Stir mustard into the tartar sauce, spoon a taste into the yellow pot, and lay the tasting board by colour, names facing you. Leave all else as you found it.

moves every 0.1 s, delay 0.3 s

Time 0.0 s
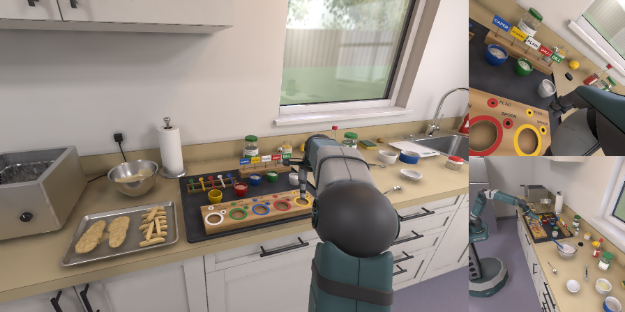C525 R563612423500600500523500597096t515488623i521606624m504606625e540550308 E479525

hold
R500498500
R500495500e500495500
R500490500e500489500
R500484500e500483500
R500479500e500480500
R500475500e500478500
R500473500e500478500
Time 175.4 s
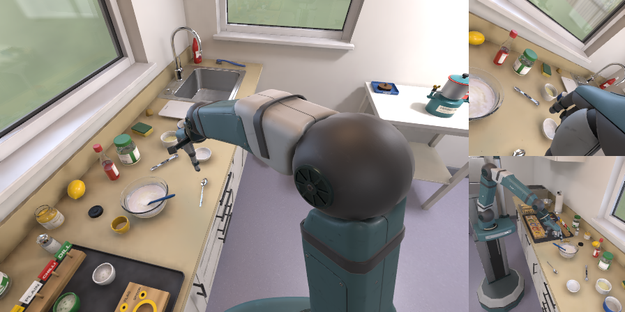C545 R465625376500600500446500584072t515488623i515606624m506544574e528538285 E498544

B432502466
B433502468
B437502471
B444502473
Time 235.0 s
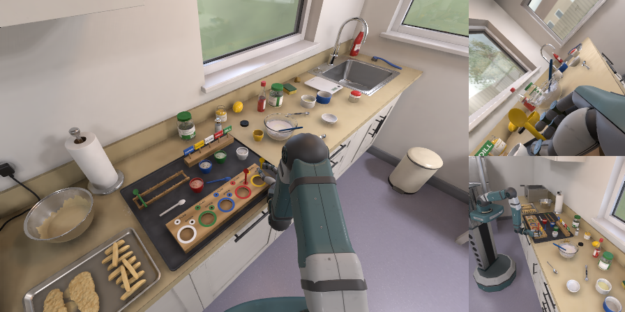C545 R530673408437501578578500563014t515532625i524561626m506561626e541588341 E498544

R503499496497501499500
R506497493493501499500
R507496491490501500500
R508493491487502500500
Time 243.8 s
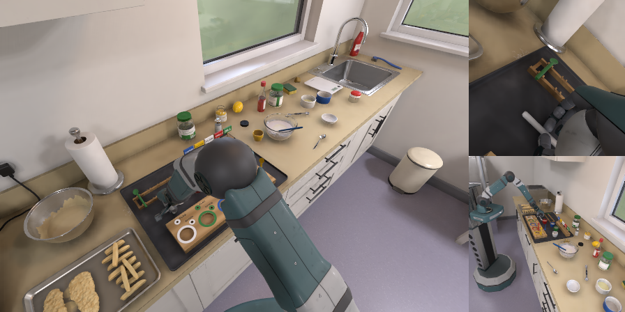C545 R440688367503600497432505573000t517536607i519555607m506543574e498566310 E498544

R501500499t500503499i500497500m500500497
R501497499t500502499m500500497
R501494500m500500497
R500491501t500503499m500500497
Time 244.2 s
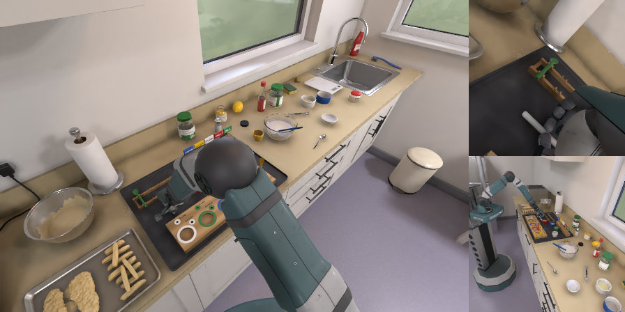C545 R440688367503600496432505573000t518537606i519556606m506543572e498566310 E498544

R500490500i501497498m500500497
R500488500m500500497
R501486500
R500485500
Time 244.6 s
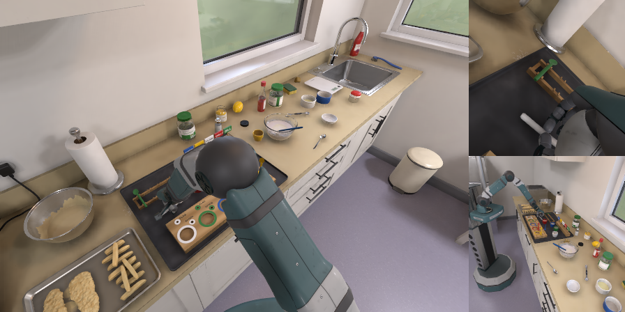C545 R440686367504600496432505573000t517537606i519555608m506544568e499564309 E498544

R500488500m500501499
R500493500
hold
hold
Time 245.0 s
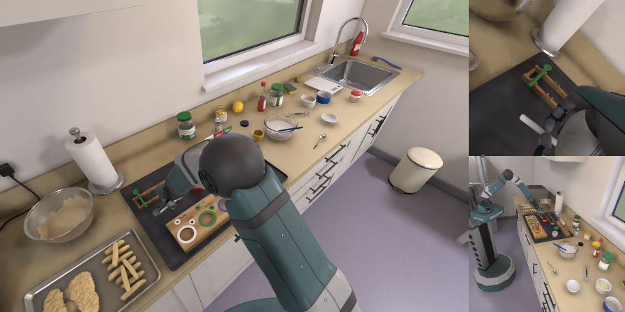C545 R440681367504600496432505573000t517537606i519555607m506544565e501561307 E498544

hold
R500498504500499499500
R499495509501496497500
R497492517501493494500
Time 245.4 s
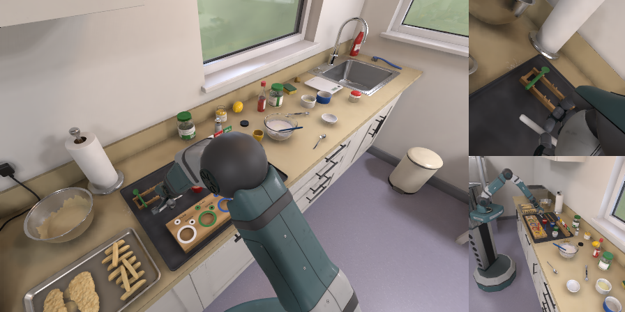C545 R440679367504600496432505573000t517537606i519555607m506545565e501560306 E498544

R496490522502490491500
R496490523502487490500
R497492520502486490500
R497495514502485490500
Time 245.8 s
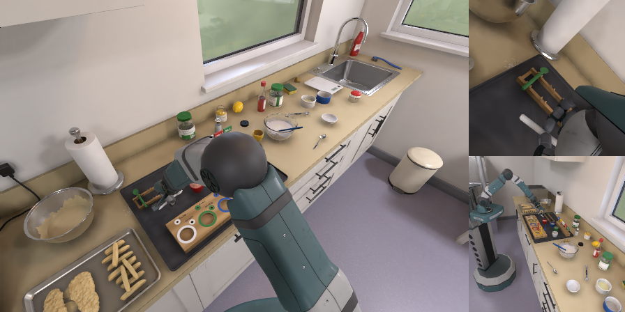C545 R440677370508600497428508569000t517537606i519555608m506545565e501561308 E498544

R498498509502484490500t501502500i500496498
R498499506501484491500
R498500505501484491500
R498500505501484491500
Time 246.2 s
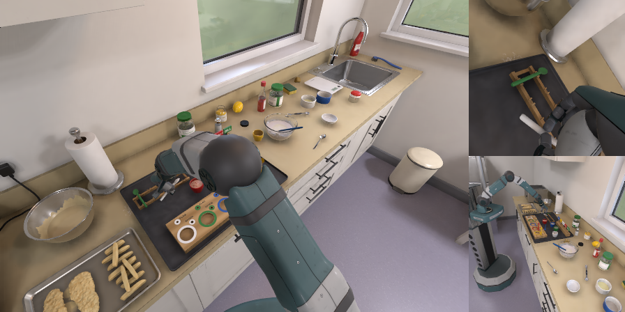C545 R439674378522597503418517555000t517537606i519555608m506545565e500565311 E498544

R499501505500484491500
R499501504500484491500
R499500504500483492500
R499500504500483492500
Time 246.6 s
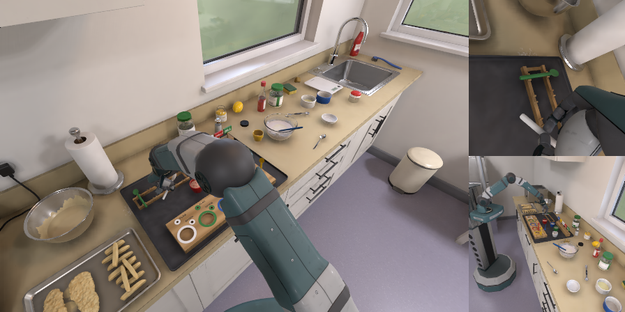C545 R438674381534594511411528535000t518537606i519554607m506545565e498569313 E498544

R499500505500483492500
R499501505499483492500
R499500505499483493500
R499501504499483493500
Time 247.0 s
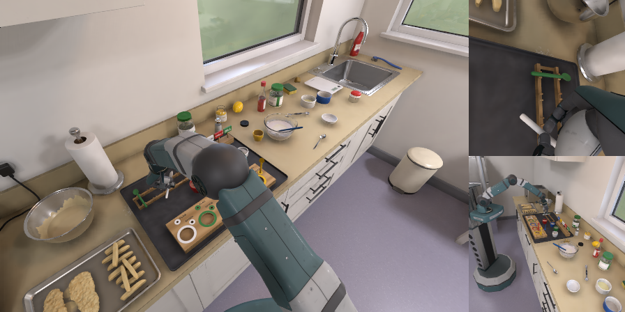C545 R438674383541589520409539514000t518537606i519554607m506545565e495573314 E498544

R499500505499483493500
R499502507499483493500
R499503510498483493500
R499507516498483493500
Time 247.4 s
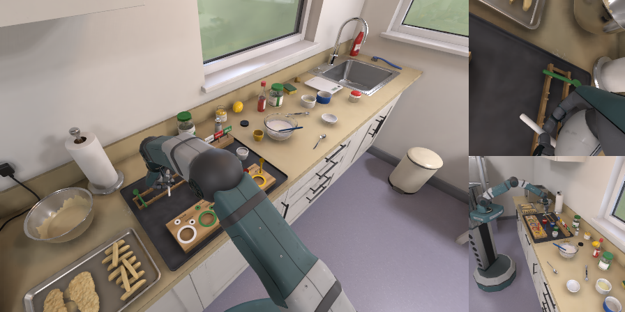C545 R438674385544585530413549491000t518537607i519554607m506545565e493578316 E498544

R498510522498483494500
R498513526498485495500
R499512524498487496500
R500508514499492497500
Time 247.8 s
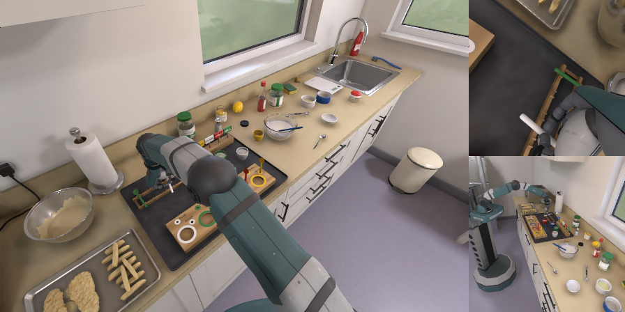C545 R437675390544581539423556469000t518536607i519554607m506545565e491587320 E498544

R500502505
hold
hold
R499502500500499500500
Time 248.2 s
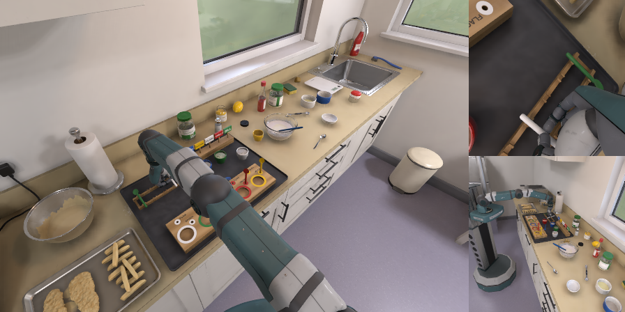C545 R436680398542580544434560455000t518536607i519554607m506545565e489607325 E498544

R499504499500498500500
R499507499500497499500
R499508499500497499500
R499509499500497500500
